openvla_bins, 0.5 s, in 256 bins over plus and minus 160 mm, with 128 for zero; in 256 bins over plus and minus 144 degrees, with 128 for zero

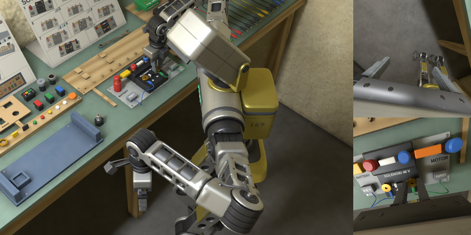R -77 -204 1937, -4 64 76, 67 -55 50, 24. L -94 198 1350, -4 64 76, -5 -77 64, 110. Base. Camera 2279, 4 -64 -76

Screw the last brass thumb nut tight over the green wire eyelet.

128 128 128 126 163 170 0 128 128 128 128 128 128 255 128 128 128
